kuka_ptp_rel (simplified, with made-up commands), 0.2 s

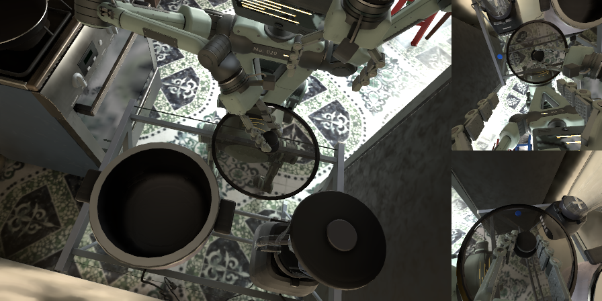R joints -50 134 85 121 -61 51 -171, 446 28 996, 27 66 -71, 92 -38 0, 40. L joints 165 18 -123 74 -24 111 -134, 398 90 1175, 0 0 -100, 0 -100 0, 116. Torso joints 200. Camera 807 -42 1600, -44 -4 -90, -22 97 7

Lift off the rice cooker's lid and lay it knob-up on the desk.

R: PTP_REL {A1 -2.48, A2 -0.74, A3 -4.04, A4 4.43, A5 -6.43, A6 -5.26, A7 2.47}
R: GRIP(30.4)
L: PTP_REL {A1 -0.04, A2 -0.03, A3 -0.01, A4 -0.26, A5 -0.02, A6 0.18, A7 -0.10}
SET_torso({t1 -1.2})
